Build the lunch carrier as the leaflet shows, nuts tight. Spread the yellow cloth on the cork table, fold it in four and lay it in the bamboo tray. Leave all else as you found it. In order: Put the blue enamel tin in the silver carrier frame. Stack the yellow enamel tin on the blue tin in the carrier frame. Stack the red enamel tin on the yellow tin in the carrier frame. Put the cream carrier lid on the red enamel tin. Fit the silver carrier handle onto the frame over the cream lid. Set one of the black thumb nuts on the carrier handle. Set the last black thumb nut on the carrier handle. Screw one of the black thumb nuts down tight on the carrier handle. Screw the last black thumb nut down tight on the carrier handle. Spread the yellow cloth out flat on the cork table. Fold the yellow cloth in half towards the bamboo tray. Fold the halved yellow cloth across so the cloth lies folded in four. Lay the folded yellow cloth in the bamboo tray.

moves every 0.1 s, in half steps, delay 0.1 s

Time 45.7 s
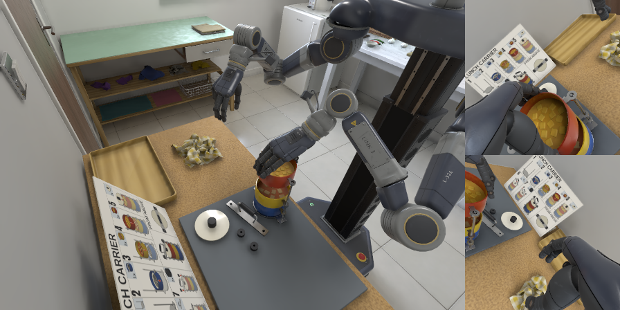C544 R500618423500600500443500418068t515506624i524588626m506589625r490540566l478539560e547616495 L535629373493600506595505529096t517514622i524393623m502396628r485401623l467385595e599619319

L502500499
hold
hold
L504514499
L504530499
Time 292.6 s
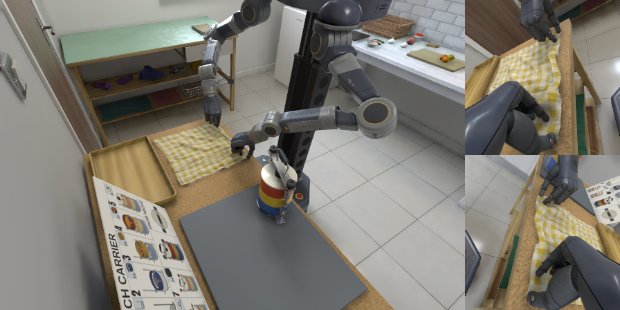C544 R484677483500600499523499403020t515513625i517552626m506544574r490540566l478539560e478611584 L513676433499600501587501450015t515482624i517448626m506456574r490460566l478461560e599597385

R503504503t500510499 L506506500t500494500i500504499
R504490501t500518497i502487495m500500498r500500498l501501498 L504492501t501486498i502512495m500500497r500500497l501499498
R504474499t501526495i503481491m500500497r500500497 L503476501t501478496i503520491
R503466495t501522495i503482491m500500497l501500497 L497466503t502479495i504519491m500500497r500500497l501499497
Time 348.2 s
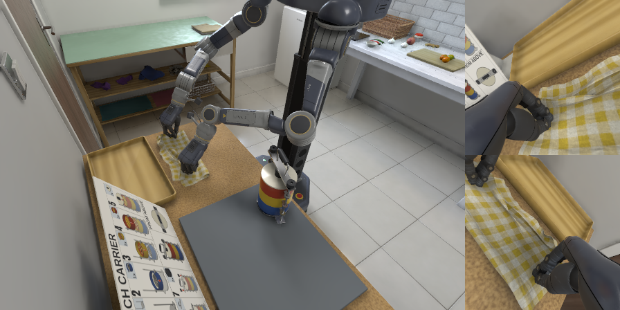C544 R438676462500600500436500423000t514543625i523548625m506551625r490540560l479539554e469617559 L462676410499600500570501571000t515457624i524452625m507452625r490460558l479460553e556617399

R532504508500500500500 L544506512l500499499
R532502508r499501498l500501499e510506509 L544506512r499499499
R530502507r499501499l500501499 L544506512r499498499
R525502506 L540506512
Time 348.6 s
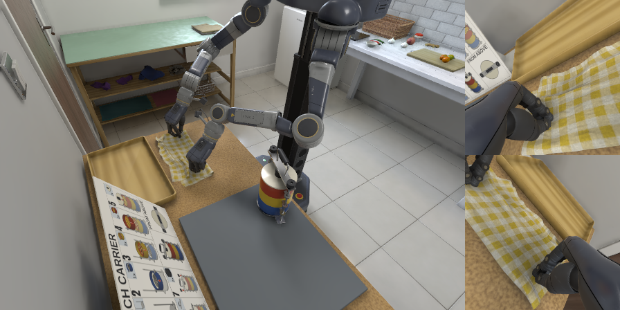C544 R443676463500600500436500423000t514544624i523549625m506552625r491541558l479540552e472619562 L469676412499600500571501571000t516457624i524451625m507452625r490459556l478458551e562618398

R525502506r500502499l500501499 L537506511
R525502506 L535506509
R523502505 L530506509
R514502504 L519506506
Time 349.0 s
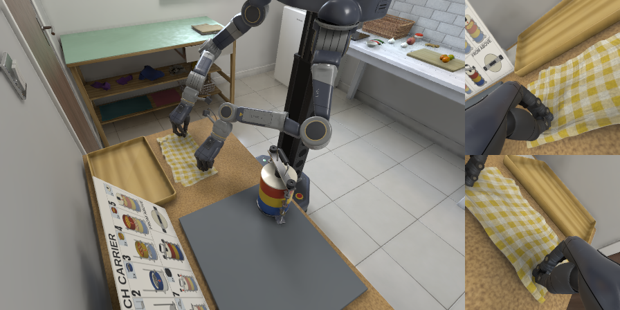C544 R448676464500600500436500423000t514544624i523549625m506552625r490542556l478541551e474621563 L477676414499600500570501571000t516457624i524451625m507452625r490457556l478458551e568620398

Lm499503498
hold
hold
L506480500e492488490
L501454497
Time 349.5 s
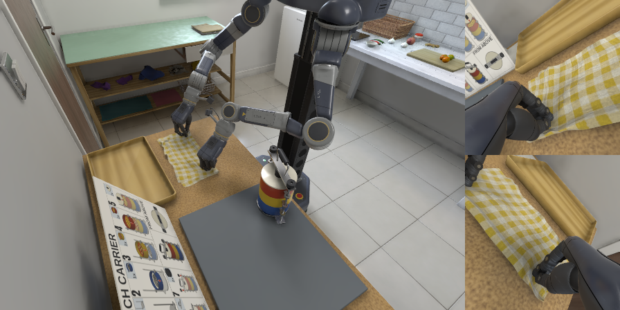C544 R450676465500600500436500423000t514544624i523549625m506552625r490543556l478542551e475621564 L479676415499600500570501571000t516457624i525451625m506452624r490457556l478458551e570621398

L477444487
L452454476
L429472465e439468493
L416490459t500494498i498502499m500501499r500500501e432468500
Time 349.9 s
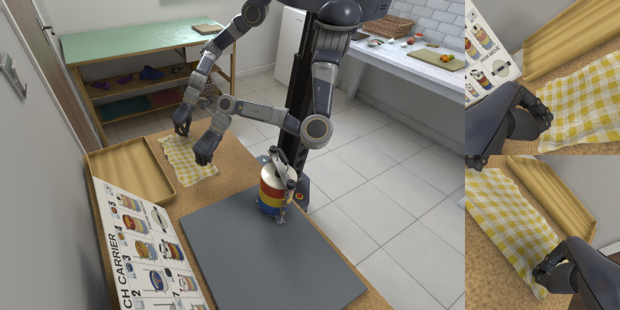C544 R450676465500600500436500423000t514544624i523549625m506552625r490543556l478542551e475621564 L474667412500600500570500571000t516457624i524451625m506452624r490457556l478458551e565616395

L419510460l500501501e437478508
L433526465i498503499r500501502
L461538479t500498499i499502499m500501500l501501502
L484544491r500501502l501501502
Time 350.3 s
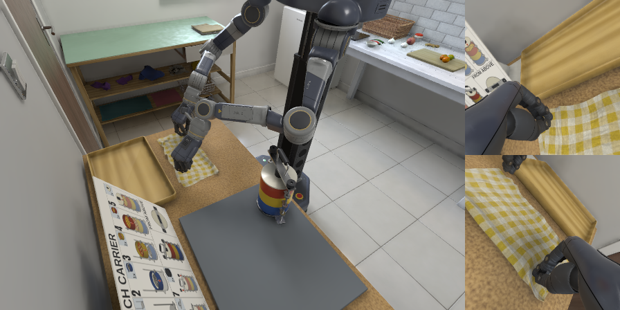C544 R450676465500600500436500423000t514544624i523549625m506552625r490543556l478542551e475622564 L459668404500600501571499571000t516457624i524450626m506451624r490457557l478459551e552611396

L497540499t500499499i500502499m499500500r500501503l501501502
L502528499t500498499l500500502
hold
Lt500496499i499504499m500501500
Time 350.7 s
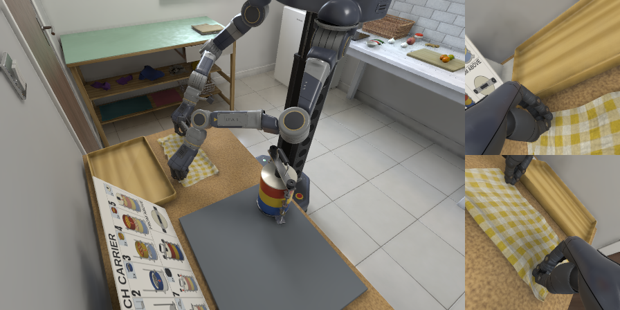C544 R450676465500600500436500423000t514544624i523549625m506552625r490543556l478542551e475622564 L455676402500600500571500571000t515458624i524450625m506451624r490459560l479460554e550614399

L503506501t501491497i498507498m500504499r500500499l501500499
Lm500504498r500499498l501499498
L504504501r500499497
L513504494t501491497l500499498
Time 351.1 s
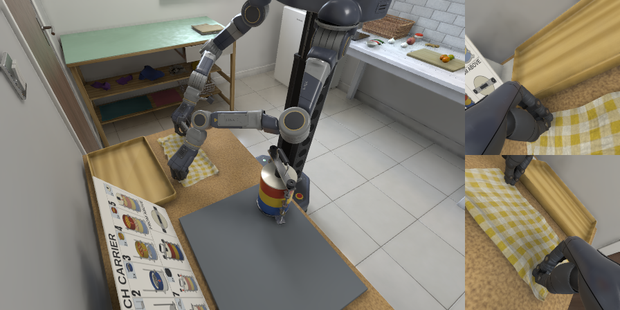C544 R450676465500600500436500423000t514544624i523549625m506552625r490543556l478542551e475622564 L455676402499600500571500571000t515457624i524451625m506453624r490459560l479459554e550614399

L521504487r500499498
L524504483r500499498l500500498e518498490
L525504481
L525504481
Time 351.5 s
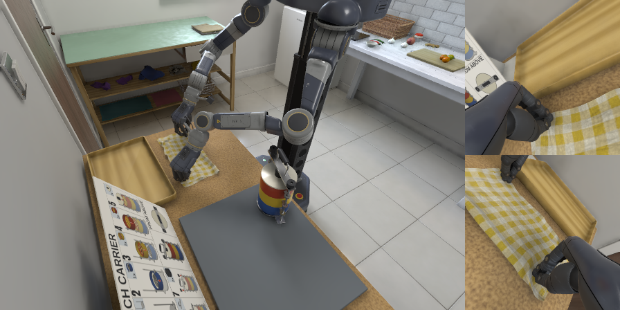C544 R450676465500600500436500423000t514544624i523549625m506552625r490543556l478542551e475621564 L457676400499600500571500571000t515457624i524452625m506452624r490457557l478458552e553614398

L522504484
L516504490
hold
hold
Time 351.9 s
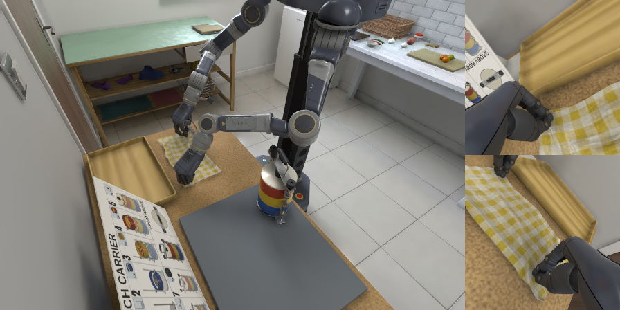C544 R450676465500600500436500423000t514544624i523549625m506552625r490543556l478542551e475621564 L461676397499600500571500571000t515457624i524452625m506452624r490457556l478459551e557614396

hold
hold
R503486501t503517494i499494497m500493497 L500504506t501486495i497508497m500505498l500500501
R502468499t504522491i498491496m499491495 L498502511499502498500t502481492i496510496m500508496
R504458492500498500500m499491495 L498490511499514498500i496511496
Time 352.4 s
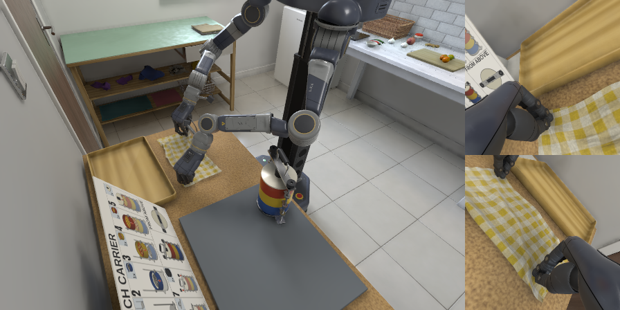C544 R450674465500600500436500423000t514544625i523548625m506551625r490543556l478542551e474621564 L461676397500600500571500571000t515456624i524452625m506453624r490457556l478459551e557614396

R512460485500494500500t503523491m499490495e477482489 L499476509500528500500
R520470477498484501500e476480485 L501476502500536500500t501481492i497512495l500500499
R525482466496476501500t502504498i499501500m501498500r500500501l501499501e479482482 L502484499500538500500
R529492461496472501500t501500499i500503500m501500500r500499504l501498504 L503492501499536498500
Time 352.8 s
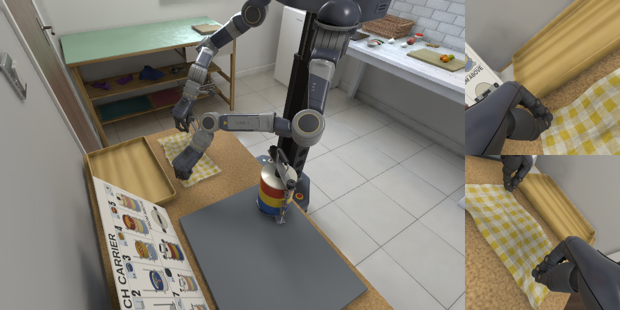C544 R453667460500600499443499418000t514545625i524547625m506551625r490543556l478542551e470618562 L460673398500600500584500554000t516456624i524450626m508453624r490457556l478459551e559612394

R532498458498468501500t501500499r500498506l501498505 L503494501499536498500t499499500i499500500m499498501r500500501l501500501
R533500455498468501500t501505498i500501500m500498499r500498506l500499505 L503498501501536497500t499501500i499499500m499497501r500502504l501501504e505474484
R533498453496468501500t501505499m500499500r500499503l500500502 L502498499501536497500t499499500r500502506l501502506
R535498452496468501500l500500501 L502498499499536498500t499493498i498504498m499501499r500501503l501501503
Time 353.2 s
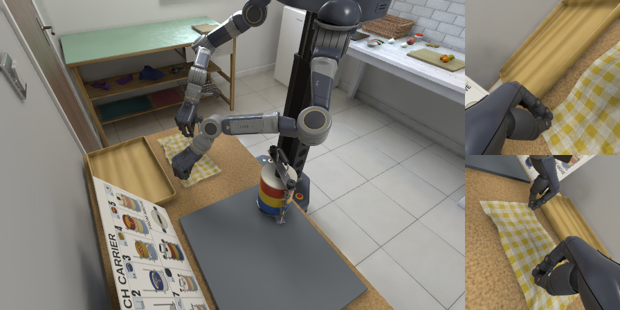C544 R459667452500600498461498408000t514541625i523548625m507551625r490541562l479540556e466614556 L460672399502600499595499533000t516457624i524449626m507452625r490458557l478459552e561608390

R535500454497470499500t501504499 L503498501499536498500t499496499i499503499m500501500r500499499l500499499
R533500455497470499500t501503499i501502501r500500501l500500501e479478456 L503498501501536497500t499498499m500501500r500500499l500499499
R533498453496468501500e481478456 L500496500502538499500t500499499i499502499m500499500
R533498453496468501500r500500502l501500502e486480452 L501498502500538500500t500499499i499502499r500501502l501501502
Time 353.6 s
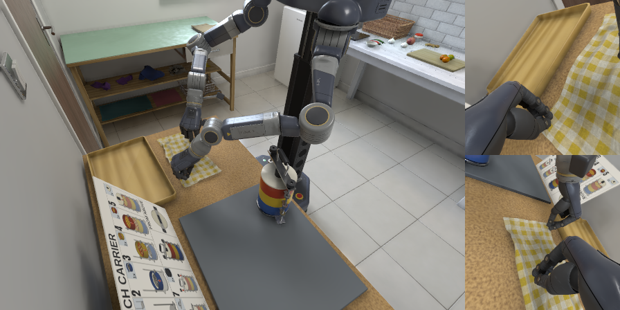C544 R467667440500600496486496401000t514542625i524549625m507551625r490540563l478540557e462610547 L460672398503600499600497503000t516456624i524449626m506451625r490458560l478459554e561603388

R535498454496468499500t500503499r500500501l501500501e492484450 L501496502499536498500i499502499m499499500
R535498454496470499500i499499499e495486449 L503496501499536498500t500498499
R533500455496470501500 L503498501499538498500
R533500455496470501500t500503499 L503500501499538498500r500500499l500500499
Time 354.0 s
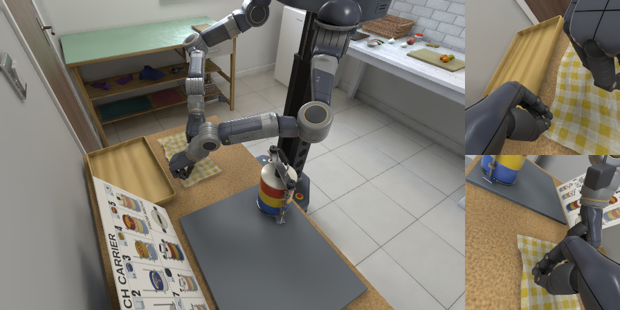C544 R473667431501600494507494400000t515542625i524550626m507551625r490540565l479539558e460607537 L460671398504600498598496479000t516456623i524448626m505450625r490459561l479460556e559602388

R534502457496470499500t500504498m499498499r500500499l500500499 L501500502499538498500
R533504459498472501500i500498499r500500498 L501498502499536498500
R533506461498478501500t500505498l500500498 L501498502499536498500e472496510
R530510464498488501500r500501498 L503498501499536498500
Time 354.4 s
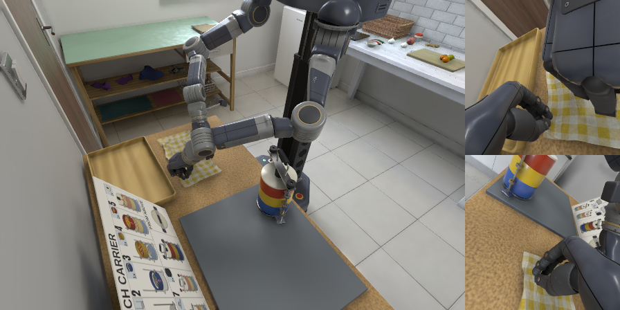C544 R481668420503600493531492405000t514543624i524550625m506551625r490540563l479540557e462606525 L460672398505600497586494450000t516456623i524448626m505450625r490459561l479460555e555603390

R526514472i499498500r500501498l500501498 L503498501499538498500
R520512478 L501498502499538498500
R515508487e508498480 L501498502499534498500
R507504496i499498499e503496491 L501498504500520500500i500502499
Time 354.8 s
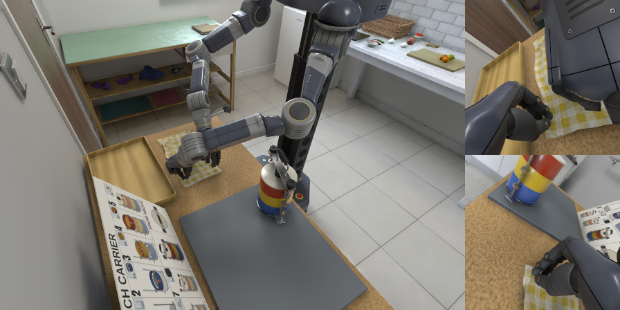C544 R486671413503600492534492406000t514543624i524550626m506551625r490541561l479540555e465608517 L460672398505600495569493428000t516456623i524448626m505450625r490459561l479460555e548602392

Lt500499499
Rt501504499 L503498501
hold
hold
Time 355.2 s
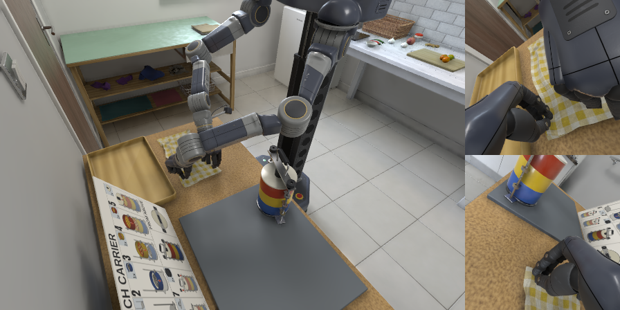C544 R487671413503600492534492406000t514543624i524550625m506551625r490541561l478540555e465607516 L460672398504600495565493424000t516456623i525449625m505451625r490459561l479460555e546602393

hold
hold
L501498504
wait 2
L501498502
hold
Lt499512501i500496501m498494501
Lt499514502
Lt499514502m499495501
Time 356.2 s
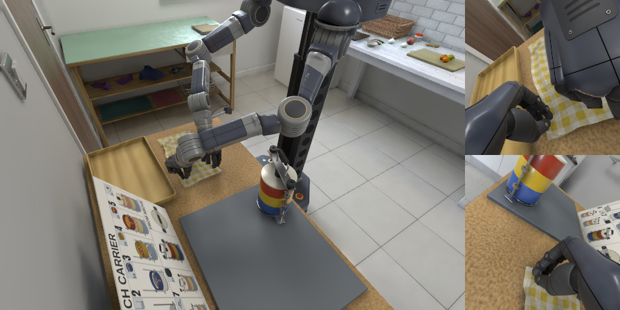C544 R487671413503600492534492406000t514543624i524550625m506551625r490541561l478540555e465607516 L460672398504600495565493424000t516458623i525448625m505450625r490459561l479460555e546602393

Lt498515501i499499500m500499500
Lt498515500
Lt498514500i498501499
hold
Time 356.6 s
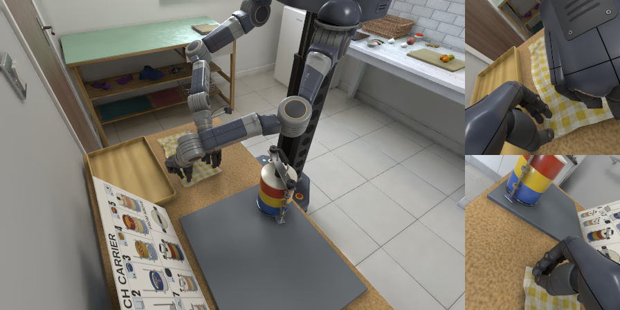C544 R487671413503600492534492406000t514543624i524550625m506551625r490541561l478540555e465607516 L460672398504600495565493424015t514474625i524445626m504445625r490459561l479460555e546602393

Li498500500
hold
Li499500500
Lt500500499
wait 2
Rt500496500i500504501m499505500
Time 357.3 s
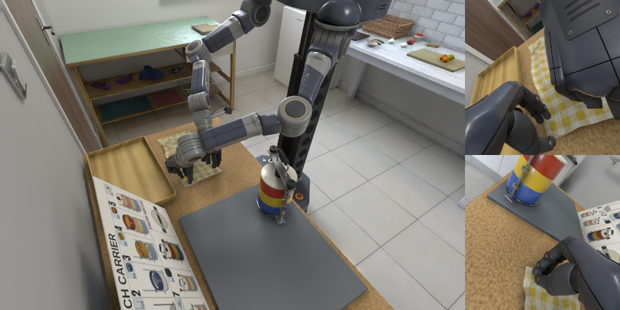C544 R487671413503600492534492406000t514543624i524550625m506551625r490541561l478540555e465607516 L460672398504600495565493424025t513485624i521446625m504445625r490459561l479460555e546602393

hold
Ri499504501
Ri499504501m499504500
Ri499504501m500504500
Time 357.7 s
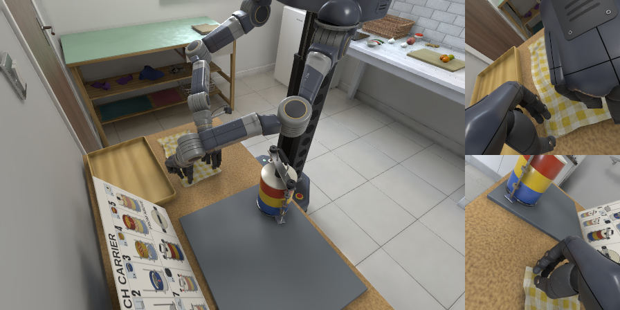C544 R487671413503600492534492406000t514539624i524554626m505556625r490541561l478540555e465607516 L460672398504600495565493424025t513485624i521446625m504445625r490459561l479460555e546602393

Rt501500500i499504500m500504499
Ri499504500m500504499
Ri498504500m500504499
Ri498504500m500505500
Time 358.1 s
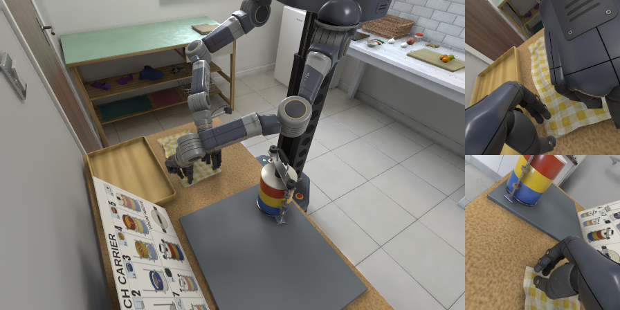C544 R487671413503600492534492406006t515539624i522559627m505561624r490541561l478540555e465607516 L460672398504600495565493424025t513485624i521446625m504445625r490459561l479460555e546602393

Ri499504500m500506500
Ri500504500m500506501
Ri500504500m500506501
Ri500504500m499506501
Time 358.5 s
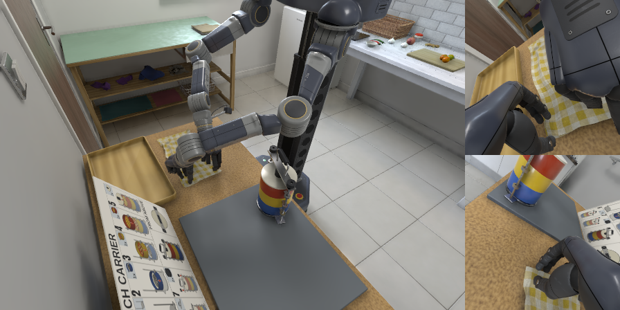C544 R487671413503600492534492406012t515539624i521564627m505567624r490541561l478540555e465607516 L460672398504600495565493424025t513485624i521446625m504445625r490459561l479460555e546602393

Ri500504499m500506500
Ri500504499m500506500
Ri500504499m500506500
Ri500504499m500507500
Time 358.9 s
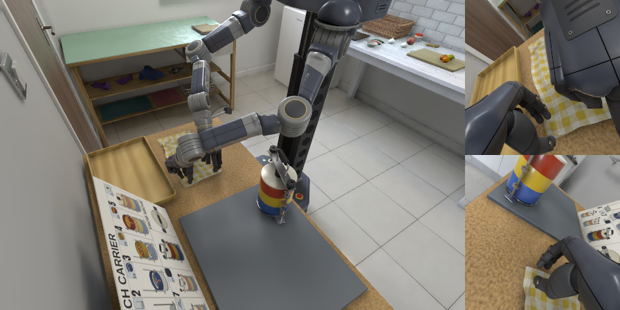C544 R487671413503600492534492406017t515539624i521568626m504574625r490541561l478540555e465607516 L460672398504600495565493424025t513485624i521446625m504445625r490459561l479460555e546602393

Ri500505500
Ri500506500
Ri500507500
Ri500506500
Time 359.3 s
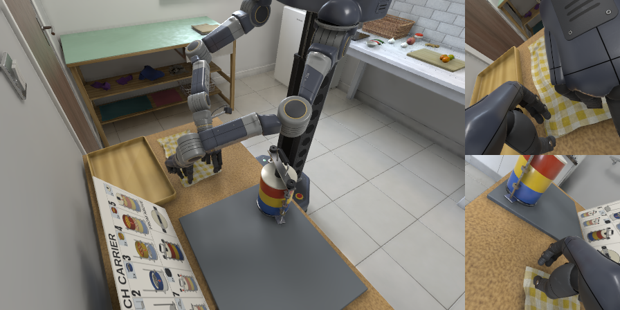C544 R487671413503600492534492406023t515539624i521574625m504581625r490541561l478540555e465607516 L460672398504600495565493424025t513485624i521446625m504445625r490459561l479460555e546602393

Ri500504500
hold
hold
R504504501502498499500 L504502501
R506510500504498501500 L506508500
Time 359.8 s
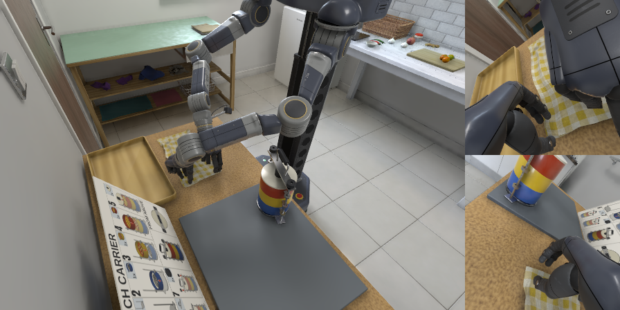C544 R487671413503600492534492406026t515539624i521580625m504581625r490541561l478540555e465607516 L460672398504600495565493424025t513485624i521446625m504445625r490459561l479460555e546602393

R506512500505500503500t500501500 L506512500501500502500
R504512501 L504510501
R505512503503500501500 L504510501503500501500
R503512503503500501500 L503510503
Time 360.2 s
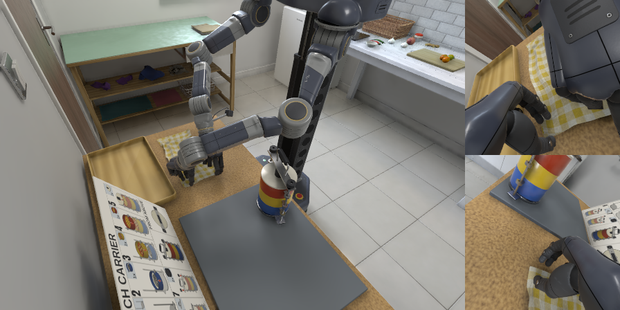C544 R488674413502600495535495406026t515540624i521580625m504581625r490541561l478540555e466607514 L461674397504600496565494424025t513485624i521446625m504445625r490459561l479460555e547603394

R503512501503500501500 L503510503
R503510501 L501508502
L501504502
R501502504
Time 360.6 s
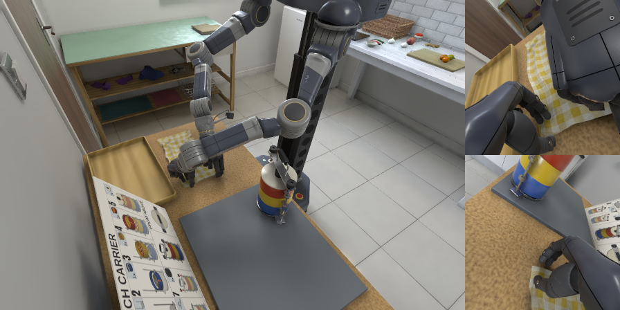C544 R488676412501600497535496406026t515539624i521580625m504581625r490541561l478540555e467608513 L461676398503600497565495424025t513485624i521446625m504446625r490459561l479460555e546604395

hold
hold
R501504502503500501500
R501504502505500503500 L503502501
hold
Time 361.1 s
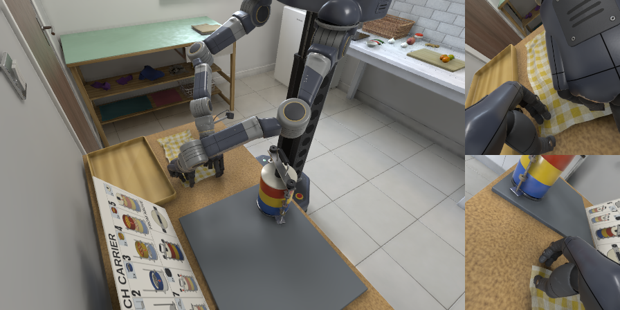C544 R488676413501600498535498406025t515540624i521580625m504581625r490541561l478540555e468608512 L461676398503600496565495424024t513485624i521447625m504446625r490459561l479460555e546604395

R501504502503500501500
hold
hold
Lt499495502
Lt501487500
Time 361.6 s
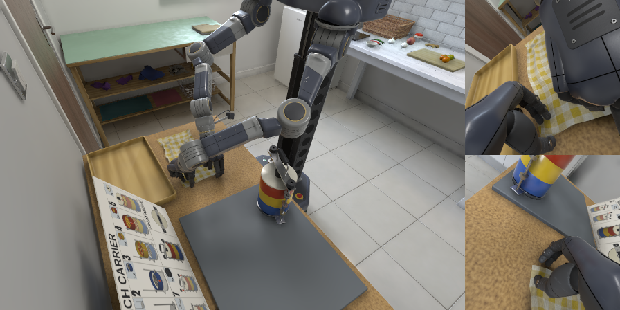C544 R488676413500600500535500406025t515540624i521580625m504581625r490541561l478540555e468607511 L461676398503600496565495424024t513485624i521447625m504446625r490459561l479460555e546604395

Lt501485499
Lt502483497
Lt502486498
Lt502488498
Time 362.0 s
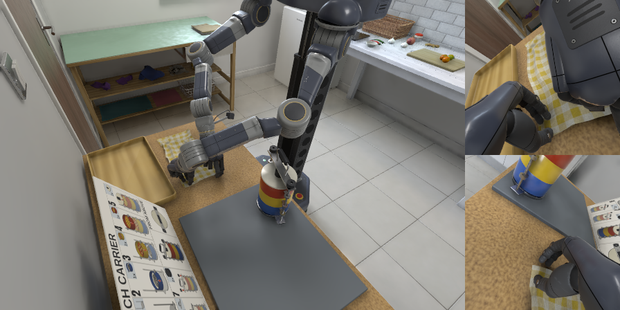C544 R488676413500600500535500406025t515540624i521580625m504581625r490541561l478540555e468607511 L461676398503600496565495424010t514471623i521447625m504446625r490459561l479460555e546604395

Lt502489498
Lt502489497
Lt502489497
Lt502489497
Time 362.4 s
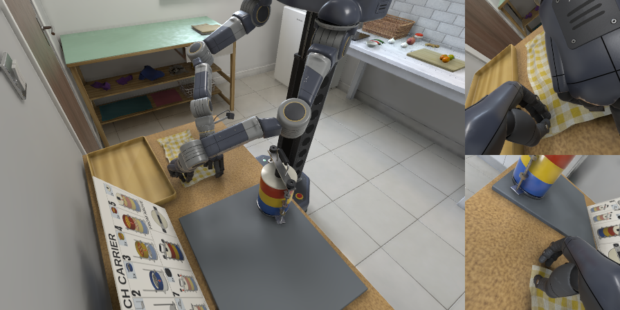C544 R488676413500600500535500406025t515540624i521580625m504581625r490541561l478540555e468607511 L461676398503600496565495424000t516458621i521447625m504446625r490459561l479460555e546604395

Lt502490497
hold
Ri500493500m500494500
Ri502496501m499496501
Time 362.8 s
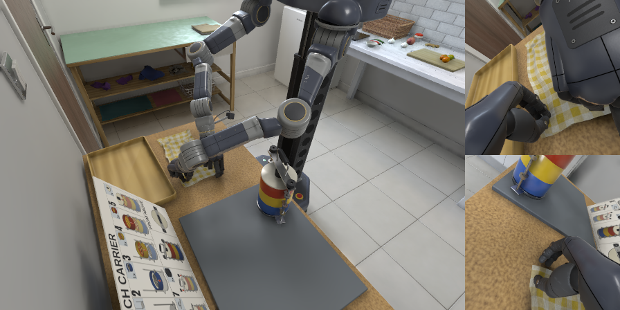C544 R488676413500600500535500406025t515540624i521580625m504581625r490541561l478540555e468607511 L461676397503600496565495424000t516453621i521445626m504445625r490459561l479460555e546604395

Ri502491499m499491498
Ri502491499m500491498
Ri502491498m500491497
Ri500491498m500492497
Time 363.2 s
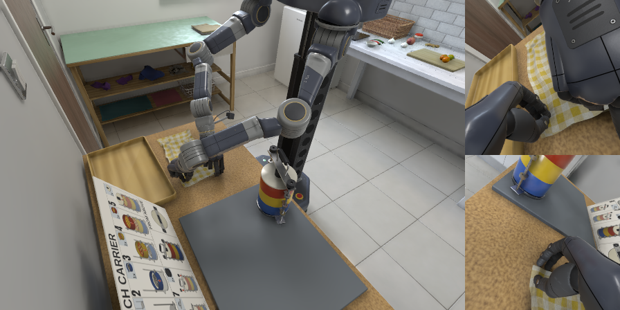C544 R488676413500600500535500406014t515540624i523569625m504570623r490541561l478540555e468607511 L461676397503600496565495424000t516452621i521444626m504445625r490459561l479460555e546604395

Ri499491498m500492497
Ri498491497m501492496
Ri499492497m501493497
Ri499492497m500493498
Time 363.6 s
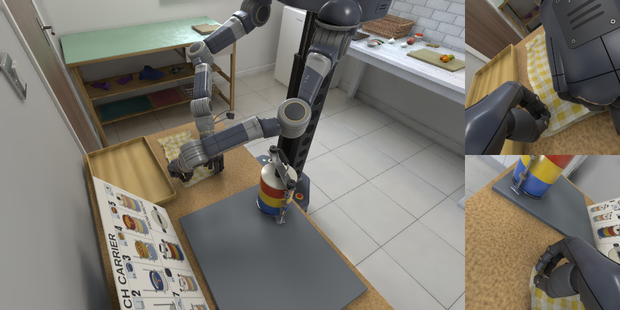C544 R488676413500600500535500406004t515541624i522558622m504561619r490541561l478540555e468607511 L461676397503600496565495424000t516452621i521444626m504445625r490459561l479460555e546604395

Ri499492497m500494499
Ri499493497m500494498
Ri499493497m501494498
Ri499493497m500494498
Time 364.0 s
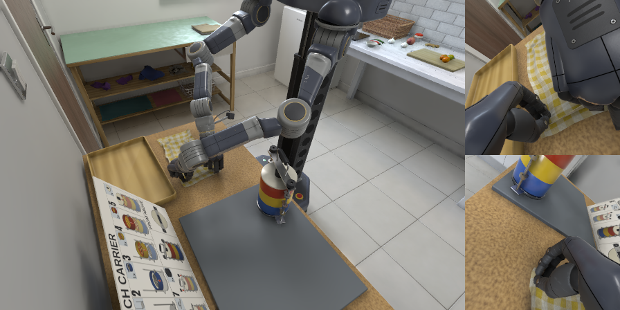C544 R488676413500600499535500406000t515540624i521550619m504553617r490541561l478540555e468607511 L461676397503600497565495424000t516452621i521444626m504445625r490459561l479460555e546604395

Rm500494498
Ri500493496m500494497
Ri500493496m501494497
Rm501494496
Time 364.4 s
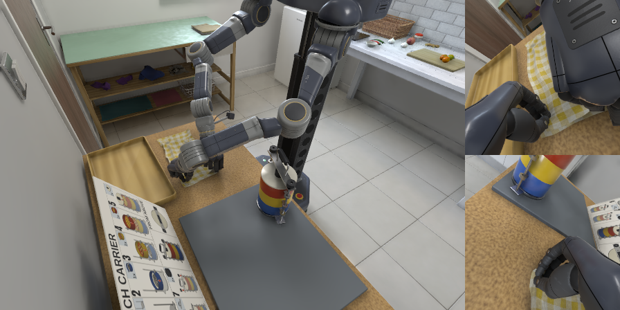C544 R488676412500600499535499406000t515539624i521548618m505547615r490541561l478540555e468607511 L461676397503600497565495424000t516452621i521444626m504445625r490459561l479460555e546604395

Rm500495497
Rt500501500i499493496
hold
hold
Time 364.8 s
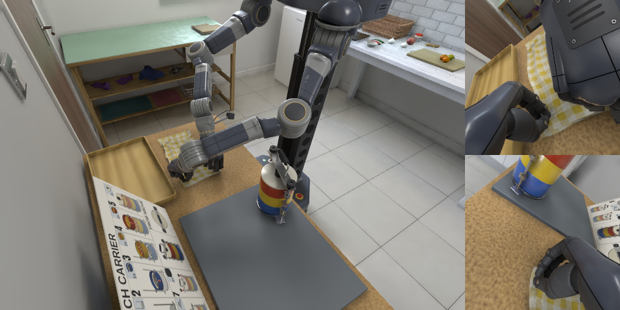C544 R488676412500600499535499406000t515538624i520547618m505544613r490541561l478540555e468607511 L461676397503600497565495424000t516452621i521444626m504445625r490459561l479460555e546604395

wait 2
R499498504t500488499i503518507m501521510r500500502l500500503 L501498504t499517504i502491500m503490500r500500503l500500502
R499490504t500479499i502523508m501527511 L501490504t499526503i503483499m504479499
R501486502t500479499i502522507m501525510l500499502 L501486502501500502500t499525503i503481499m503482500
R500484500t500490500i503513502m500514504r500500502l500500501 L502484499i501488499m501490500r500500502l500500502
